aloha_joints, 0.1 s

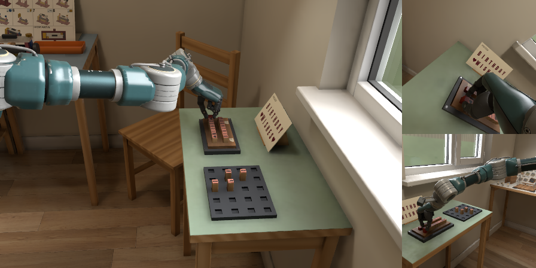R joints 76 20 -91 62 42 -77 92, 715 -126 51, 2 -1 -100, 75 -66 2, 3, tips 16 34 124, 16 59 126, 6 45 62, -10 43 56, -22 42 51. Torso joints 669. Base. Camera -125 -894 687, 61 59 -53, 71 -71 3
[1.327, 0.356, -1.585, 1.088, 0.729, -1.349, 1.613, 0.03, 0.016, 0.034, 0.124, 0.016, 0.059, 0.126, 0.006, 0.045, 0.062, -0.010, 0.043, 0.056, -0.022, 0.042, 0.051, 0.669, 0.000, 0.000, 0.000]

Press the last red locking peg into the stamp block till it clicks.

[1.322, 0.354, -1.587, 1.084, 0.727, -1.344, 1.616, 0.00, 0.017, 0.048, 0.119, 0.018, 0.044, 0.120, 0.006, 0.045, 0.062, -0.011, 0.043, 0.056, -0.021, 0.041, 0.051, 0.669, 0.000, 0.000, 0.000]
